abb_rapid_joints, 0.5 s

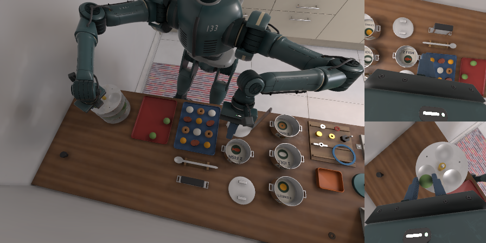R joints 113 25 -117 66 -86 103 131, 564 -285 214, -5 -48 -87, -99 12 0, 34. L joints 120 68 -102 125 -99 85 66, 450 291 241, 49 9 -87, 17 -99 0, 0. Torso joints 342. Base. Camera 675 251 833, -31 -22 -93, -46 88 -6
T_ROB_R: MoveAbsJ [112.7,24.6,-116.9,66.2,-86.1,103.0,130.7], vmax, fine, tool0;
T_ROB_R: g_MoveTo 33.6;
T_ROB_L: MoveAbsJ [119.8,68.4,-101.8,124.9,-99.5,84.6,65.7], vmax, fine, tool0;
T_ROB_L: g_MoveTo 0.0;
Set_torso [341.8];
Set_base [0.0,0.0,0.0];

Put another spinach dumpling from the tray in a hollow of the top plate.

T_ROB_R: MoveAbsJ [111.4,27.4,-117.8,68.9,-87.7,100.7,131.4], vmax, fine, tool0;
T_ROB_R: g_MoveTo 30.8;
T_ROB_L: g_MoveTo 0.3;
Set_base [0.0,0.2,0.0];
